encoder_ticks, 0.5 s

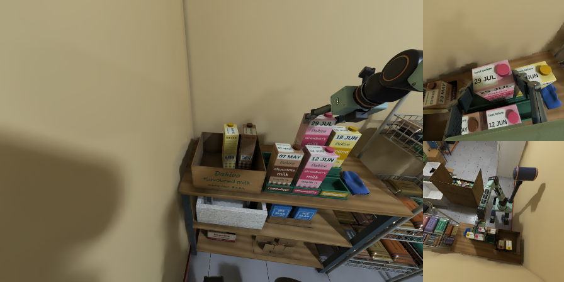R joints -63 -26 -76 103 -20 40 -9, 530 -231 292, 69 -4 -72, -5 -100 0, 88. Torso joints 179. Base. Head 4 35. Camera 9 140 552, 81 5 -58, 6 -100 0
1329,1748,1180,3224,1820,2508,1951,88,179,0,0,2048,2089,2452

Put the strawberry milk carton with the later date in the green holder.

1372,1732,1212,3272,1816,2455,1955,79,180,0,0,2048,2089,2452
